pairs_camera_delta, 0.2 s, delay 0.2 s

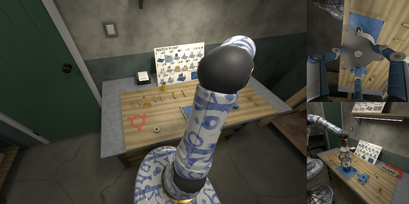R 338 -21 666, 0 64 77, 5 -77 64, 76, tips 0 -46 146, 43 23 147, -37 22 147. Base. Camera 704, 0 -64 -77

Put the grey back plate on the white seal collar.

position x=+3 y=+4 z=+6 rotation rx=+0.5 ry=+0.7 rz=+0.1 grip=-14 thumb thumb_x=+0 thumb_y=+23 thumb_z=-6 index index_x=-32 index_y=-17 index_z=-10 middle middle_x=+30 middle_y=-18 middle_z=-12 | base forward=+0 left=+0 turn_left=+0.0
